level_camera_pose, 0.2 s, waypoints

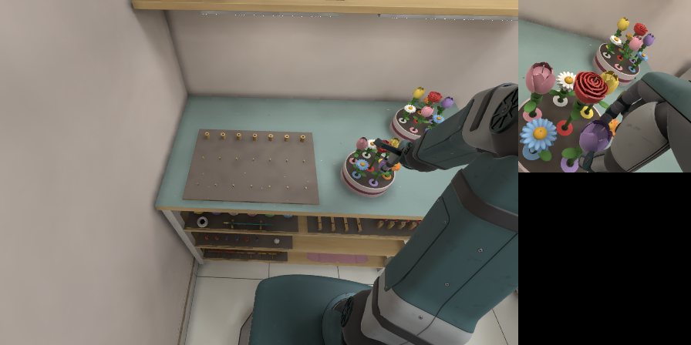R 392 622 464, -15 98 15, 69 0 73, 25, tips 15 18 125, 15 74 125, 6 43 73. Camera 790, 0 82 57, 100 0 0
R598656366485598515569500573025t500500500i500500500m500500500

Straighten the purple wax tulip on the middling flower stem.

R598650365485598514568500573024t500501500
